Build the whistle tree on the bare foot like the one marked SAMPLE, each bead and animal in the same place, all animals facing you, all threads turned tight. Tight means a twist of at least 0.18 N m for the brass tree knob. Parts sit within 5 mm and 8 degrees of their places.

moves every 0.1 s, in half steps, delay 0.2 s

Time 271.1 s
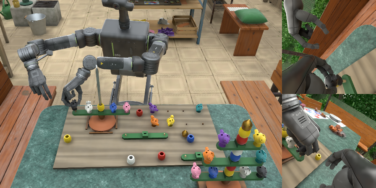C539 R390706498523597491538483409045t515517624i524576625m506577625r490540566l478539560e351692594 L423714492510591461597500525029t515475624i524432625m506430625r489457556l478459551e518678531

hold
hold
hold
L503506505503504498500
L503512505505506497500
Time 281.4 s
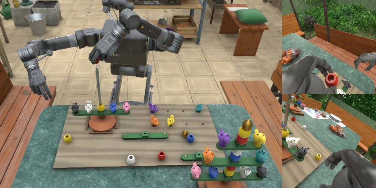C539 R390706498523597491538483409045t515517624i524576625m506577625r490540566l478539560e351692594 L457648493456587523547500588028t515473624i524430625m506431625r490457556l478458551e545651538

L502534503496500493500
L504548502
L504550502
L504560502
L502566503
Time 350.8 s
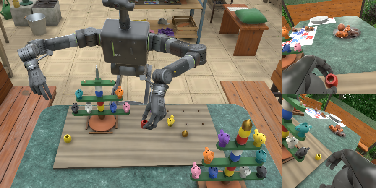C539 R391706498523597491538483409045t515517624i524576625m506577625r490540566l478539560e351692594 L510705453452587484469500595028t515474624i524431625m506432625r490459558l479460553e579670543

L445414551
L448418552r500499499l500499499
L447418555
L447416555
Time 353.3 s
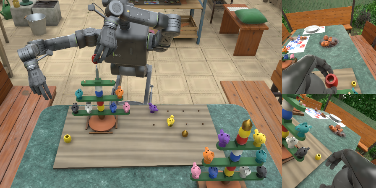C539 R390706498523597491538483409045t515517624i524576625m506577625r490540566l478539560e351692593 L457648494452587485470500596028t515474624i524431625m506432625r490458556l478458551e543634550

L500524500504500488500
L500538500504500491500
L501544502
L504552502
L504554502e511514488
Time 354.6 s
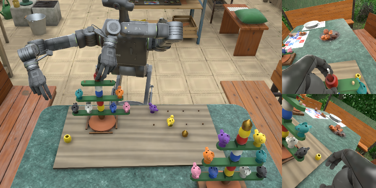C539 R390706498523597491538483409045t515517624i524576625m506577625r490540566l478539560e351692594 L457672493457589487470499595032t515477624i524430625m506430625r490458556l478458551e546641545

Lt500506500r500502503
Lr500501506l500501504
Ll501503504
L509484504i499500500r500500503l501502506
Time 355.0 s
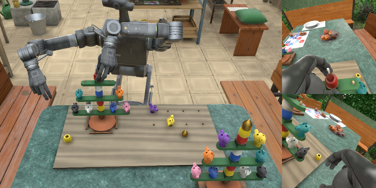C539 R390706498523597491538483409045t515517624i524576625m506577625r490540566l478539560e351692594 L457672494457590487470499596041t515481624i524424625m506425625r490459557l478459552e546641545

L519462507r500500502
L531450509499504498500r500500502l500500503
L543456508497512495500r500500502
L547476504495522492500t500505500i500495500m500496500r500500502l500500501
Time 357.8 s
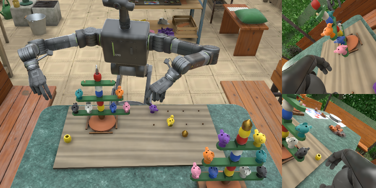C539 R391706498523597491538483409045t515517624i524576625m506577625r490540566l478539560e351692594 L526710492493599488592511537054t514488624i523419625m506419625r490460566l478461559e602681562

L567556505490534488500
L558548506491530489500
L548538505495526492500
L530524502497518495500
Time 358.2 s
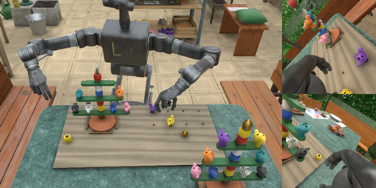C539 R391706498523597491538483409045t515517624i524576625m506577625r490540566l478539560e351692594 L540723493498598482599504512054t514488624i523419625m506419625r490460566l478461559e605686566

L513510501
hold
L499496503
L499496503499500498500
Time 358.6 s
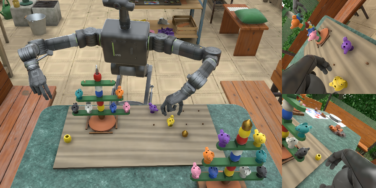C539 R391706498523597491538483409045t515517624i524576625m506577625r490540566l478539560e351692594 L547729493499598479600501499054t514488624i523419625m506419625r490460566l478461559e606688568

hold
hold
hold
hold
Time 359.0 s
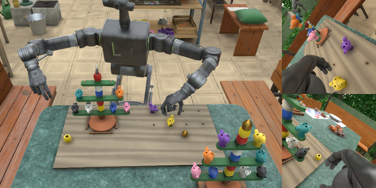C539 R391706498523597491538483409045t515517624i524576625m506577625r490540566l478539560e351692594 L547729493500598479600500499054t514488624i523419625m506419625r490460566l478461559e606688568

L498498501
L497498502
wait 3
L501514497t501497500i500501500m500501500
L501530494t501492500i500503500m500503499r500500499l501500499
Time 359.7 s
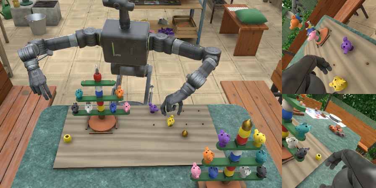C539 R391706498523597491538483409045t515517624i524576625m506577625r490540566l478539560e351692594 L547729493500598479600500499054t514488624i523419625m506419625r490460566l478461559e606688568

L500538493t500497500i500501500m500501500r500500501l501500500
L501536494t500493500i500504500m500504500r500500499l500500499
L500532496t500499500i500502500m500501500r500500501l500500501
L501526497t500494500i500507500m500507500
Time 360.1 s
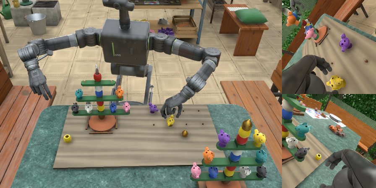C539 R391706498523597491538483409045t515517624i524576625m506577625r490540566l478539560e351692594 L547734492500598479600500499047t515483624i523421625m506421625r490460565l479461559e606689567

L499516498t500497500i500511500m500511500
L500504500t500497500
Lt500497500i500505500m500505500
L501492502t500499500i500501500m500501500
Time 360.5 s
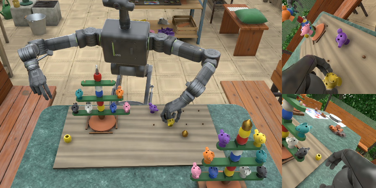C539 R391706498523597491538483409045t515517624i524576625m506577625r490540566l478539560e351692594 L547740491500598479600500499036t515479624i524427625m506427625r490460566l479461560e605691566

L503472501t501490498i499504499m500505498r500500498l500500498e500486500
L498446504t501481496i499509498m500509497r500500497
L479430516t501478494i499511497m500511496l501500497
L455428530r500500497l501499497
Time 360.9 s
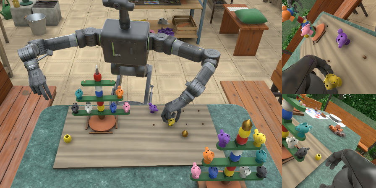C539 R391706498523597491538483409045t515517624i524576625m506577625r490540566l478539560e351692594 L547738491500598479600500499032t515478624i524431626m506431626r490460566l479461559e605690566

L432432543t501478494i499512497m500513496r500500497
L417438552r500500497l501500498
L412442555i498512497r500500497l500500498e489474486
L410442556
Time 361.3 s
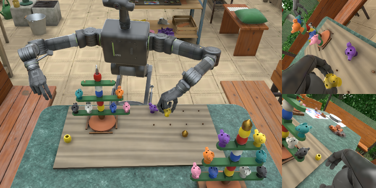C539 R391706498523597491538483409045t515517624i524576625m506577625r490540566l478539560e351692594 L539724496500598479600500499030t516476624i524432625m506431625r490460562l479460556e605686566

L414442554i498511497r500499497l500500498
L410440552
L409438547t501479495i499510498m499511496l500499498
L408438541501498502500t501480495r499499498e456454459
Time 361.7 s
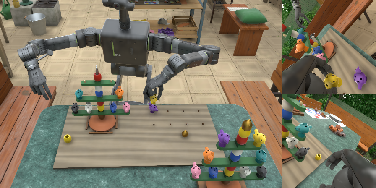C539 R391706498523597491538483409045t515517624i524576625m506577625r490540566l478539560e351692594 L521713507500598479600500499029t515476624i524433625m506432626r490460559l479460553e602681562

L409436536
L408434530500498500500t501481495i498509497m500510496l500499499
L406434524500498500500t501483496i498508498r500499499
L406432516m500509497e422440462
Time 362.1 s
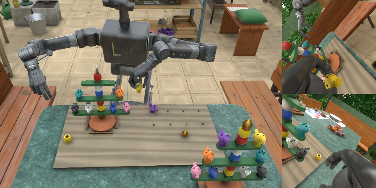C539 R391706498523597491538483409045t515517624i524576625m506577625r490540566l478539560e351692594 L504702514500598479600500500029t515476624i524433626m506432626r490458557l479459552e593672554

L407430509500498500500e418442467
L406430505498496501500r500499500e408444470
L405432496498494501500e408448477
L406432486499490503500t501484496
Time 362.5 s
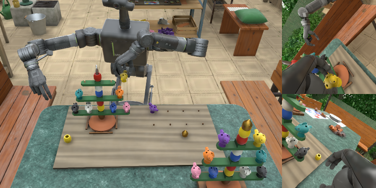C539 R390706498523597491538483409045t515517624i524576625m506577625r490540566l478539560e351692594 L482686518501598480600499501030t516477624i524433626m506432626r490458556l478459551e577660546

L409434475501486502500
L413438463500482500500
L418446445498474501500
L428456430498468501500e392468509
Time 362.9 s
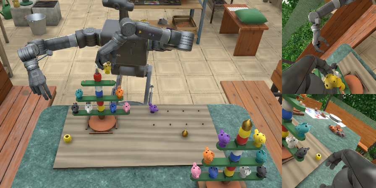C539 R390706498523597491538483409045t515517624i524576625m506577625r490540566l478539560e351692594 L462673515502598480600500508030t516477624i524433626m506432626r490457556l478459551e557650542

L436464420498466501500e391474514
L448476421498466501500
L466502441498474501500
L483526466497486499500
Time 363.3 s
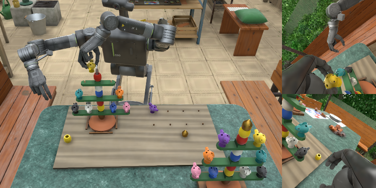C539 R390706498523597491538483409045t515517624i524576625m506577625r490540566l478539560e351692593 L447664504506598481597499526030t516477624i524433626m506432626r490457556l478459551e534643543

L498524485496494500500
L502510496
hold
hold
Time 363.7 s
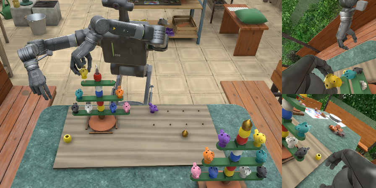C539 R390706498523597491538483409045t515517624i524576625m506577625r490540566l478539560e351692593 L440666493509598481592499540030t516477624i524433626m506432626r490457556l478459551e525645543

hold
hold
hold
L508498502
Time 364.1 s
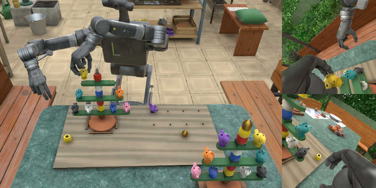C539 R390706498523597491538483409045t515517624i524576625m506577625r490540566l478539560e351692594 L440666493509598481591500541030t516477624i524433626m506432626r490457556l478459551e525645543

hold
Lt500483496
hold
hold
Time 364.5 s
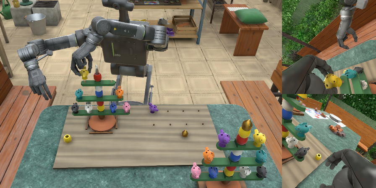C539 R390706498523597491538483409045t515517624i524576625m506577625r490540566l478539560e351692594 L441667493509598481591500540030t516477624i524433626m506432626r490457556l478459551e526645543

L501504502503508498500
L499510503507516496500
L498516501508516497500
L501518502504512500500t500488497i499506498m500507497
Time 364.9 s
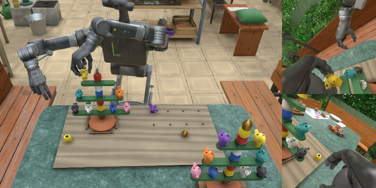C539 R390706498523597491538483409045t515517624i524576625m506577625r490540566l478539560e351692594 L441667493509598481592499539030t515477624i524433626m506432626r490457556l478459551e525645542

L504520502502506499500t500496499i500502499m500502499
L505518504t500501500i500499500m500499500
L503512505t500501500i500498500
Lt500502500i500498500m500498500
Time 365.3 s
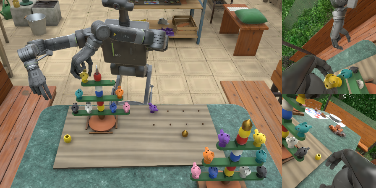C539 R390706498523597491538483409045t515517624i524576625m506577625r490540566l478539560e351692594 L440671493509598484595496530031t515477624i524432625m506431625r490457556l478459551e524648541

Lt500502500i500498500m500498500
Lt500505500i500493500m500494500r500501501l500501501
Lt500508500i500490500m500491500r500500503l501502503
Lt500506500i500492500m500493500r500502506l501502505
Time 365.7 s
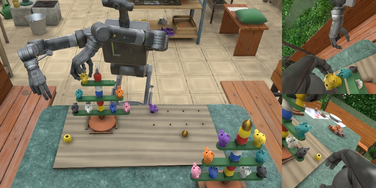C539 R390706498523597491538483409045t515517624i524576625m506577625r490540566l478539560e351692594 L440673493509598484595496530036t515480624i524429625m506428626r490457556l478459551e525649540

Lr500501503
Lr500503504
R516498511498496501500 L503484505r500502504l500500502
R539498528495486503500 L504460510
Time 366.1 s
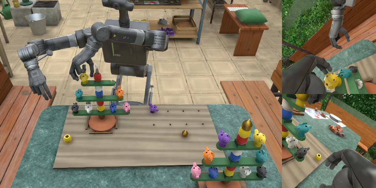C539 R390706498523597491538483409045t515517624i524576625m506577625r490540566l478539560e351692594 L440673493509598484595496530051t515486624i524420626m506421626r490459561l479461556e525649540

R562498546493478507500t500495500i500505500m500505500 L507448503499496503500l500500502
R580498560489472509500 L510456482500490504500r500499501l500500502
R594502564488466510500 L515484453503480508500t500499500r500499501
R598504562488466507500 L522518430503474512500l500500502e495516492
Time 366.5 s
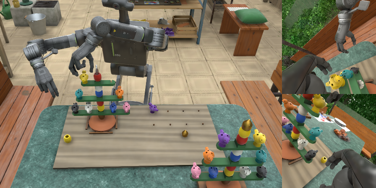C539 R399706505520597489548481414049t515515624i524579625m506579625r490540566l478539560e350693596 L441666493508598484595497532051t515486624i524420626m506420626r490461565l479461558e523647542

R603506558488464507500 L543534426502468515500r500500501
R603506556489466509500 L572528445503466517500i500501500
R607508553489464509500e511502472 L596518475503466517500
R608510548489466509500e514502463 L609508497502468515500e628498500
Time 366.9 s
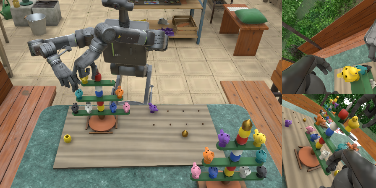C539 R419707517517597485569477431054t515512624i524581625m506581625r490540566l479539560e349694597 L447669479503599488587504550050t515486624i524420626m506420626r490460566l478461560e524649540

R610514540486466509500e525506449 L613502511503470512500e624494514
R609518531486466509500e533510437 L613500519503472512500e621496523
R610522521489466509500e543512426 L611510522505474511500e614508528
R612524513489466509500e556512416 L611520522505476511500e612516531
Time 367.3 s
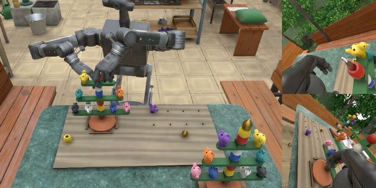C539 R441710526515597480585477452054t515512624i524581625m506581625r490540566l479539560e353695590 L469671479495599490572511568050t515486624i524421626m506420626r490460566l478461560e549649540

R612522505486466509500e563512416 L608530522504478510500e605520536
R612524501486464509500e573512417 L606540523504476510500
R611522496486464509500e580508421 L600546524504478510500
R607524494488466510500 L594554521504480510500
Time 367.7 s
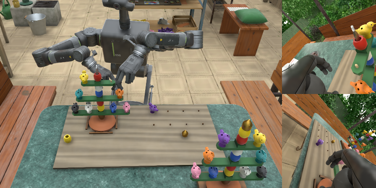C539 R464716528514596476595480476054t515512624i524581625m506581625r490540566l479539560e363697573 L491676483488599490558515580050t515486624i524421626m506420626r490460566l478461560e572652547

R608524491488466510500 L591560521503480508500
R607524490486466509500 L587566521503480508500
R606524488488464507500 L582570522503482508500
R604524489486464509500 L578572519503482508500
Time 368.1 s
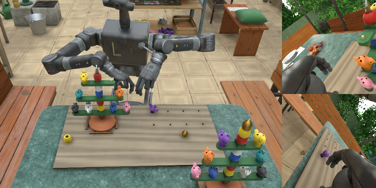C539 R487721526513595471599487502054t515512624i524581625m506581625r490540566l479539560e382698558 L511688487483598490544517588050t515486624i524421626m506420626r490460566l478461560e591660557

R601524488486466509500e601498462 L567562517501484506500
R600520487486466509500e603496468 L552550515502488503500
R589518487488470507500e597498477 L531532511502492503500
R570516491492476505500e580502488 L513514506
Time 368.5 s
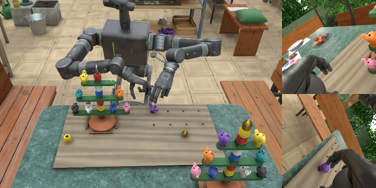C539 R509726523515593466596495528054t515512624i524581625m506581625r490540566l478539560e403699548 L526703491479597489532518593050t515486624i524421626m506420626r490460566l478461560e604671567

R543508494494484501500
R519502500
hold
hold
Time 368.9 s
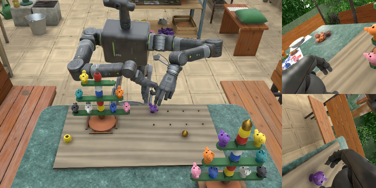C539 R522729520517592464590500543054t515512624i524581625m506581625r490540566l478539560e419699545 L529706492478597489529517594050t515486624i524421626m506420626r490460566l478461560e607675571

R498498501
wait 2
L497496502
R497496502 L494496501
hold
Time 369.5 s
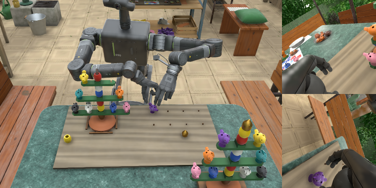C539 R522730520518591464590500543054t515512624i524581625m506581625r490540566l479539560e420699545 L529706492478597489529517594050t515486624i524421626m506420626r490460566l478461560e607674571

hold
hold
R501512497t500502500i500498500m500498500
R502528492t500505500i499498500
R503536489t500510499i499496500m500496499r500500498l500500498
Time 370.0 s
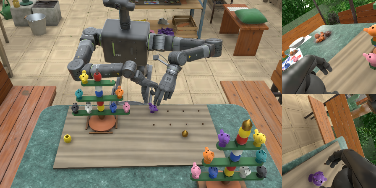C539 R522729520518591464590500543054t515512624i524581625m506581625r490540566l479539560e420699545 L529706492478597489529517594050t515486624i524421626m506420626r490460566l478461560e606674570

R504534491t500504500i500496500m500496500r500500501l501500500
R502530492t500506500i500491500m500491500r500500501
R503526493t500508501i500489501m500489501l500500501
R500514496t500503500i500499500m500499500
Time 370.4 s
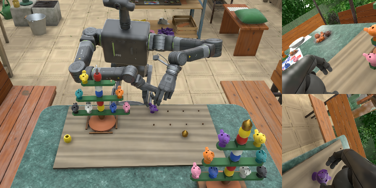C539 R523736518518591464590500543043t515520624i523578625m506578625r490540565l479539559e421703545 L529706492478597489529517594050t515486624i524421626m506420626r490460566l478461560e606674570

Rt500511498i500497499m500497499r500500498l500500498
R498498501t501519495i499494498m499493497r500500497
R499494503t502521494i499490497m499489496l501500497
R499474503t502520494i499489497m499488496r500500497e504478495
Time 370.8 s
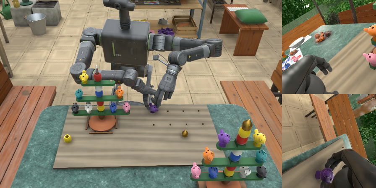C539 R523740517518591464590500543033t515524624i524572625m506572625r490540566l478539559e422705546 L529706492478597489529517594050t515486624i524421626m506420626r490460566l478461560e606674570

R498450504498502501500t501516496i499491498m500489497r500500497l501501498e497454492
R483434515498508501500t501514497i499493499m500491498l501500498e480436494
R463432531500514500500t500513497i499494499r500500497l500500498e457440499
R442436543502522499500l500500498e435448505
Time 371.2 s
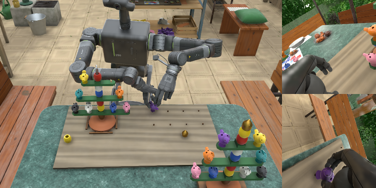C539 R523735517517591463590500543029t516526624i524569625m506571625r490540562l479540556e421700545 L528706492478597489529517594050t515486624i524421626m506420626r490460566l478461560e606674570

R429440549502528499500t500515496r500500497l500500498
R427432534500530500500t501518495i499493498l500501498
R434420511500528500500t501520494i499492498m500489496r500501498l500501498
R441412490500526500500t501521494i499491498e462460514
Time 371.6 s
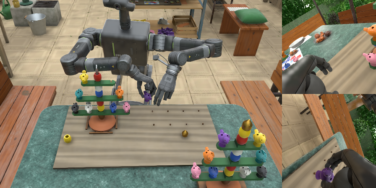C539 R515724523513591462595500532030t516525624i524569625m506571625r490540559l479540554e409689546 L528706492478597489529517594050t515486624i524421626m506420626r490460566l478461560e606675570

R447408476500526500500l500501499
R451408467501524502500t500514496i499494499m500492497r499501499l500501499
R454408460501522502500t500513497
R457408458500520500500r499501499
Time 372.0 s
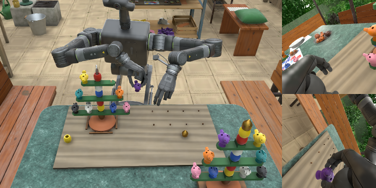C539 R500705523504591459600500510029t516526624i524569625m506571625r491541557l478541552e400680549 L529706492478597489529517594050t515486624i524421626m506420626r490460566l478461560e606674570

R456410457500520500500r500502499
R454410453498522501500
R453414452498522501500e502448515
R451418448500522500500
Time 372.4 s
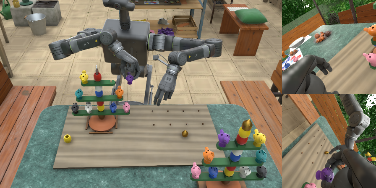C539 R491687514498592460600500495030t515525624i524569625m506571625r490542556l478542551e398670551 L529706492478597489529517594050t515486624i524421626m506420626r490460566l478461560e606674570

R447424446500524500500
R444432445498524501500
R445444447498524501500m501492498
R459478462498518501500t500515496
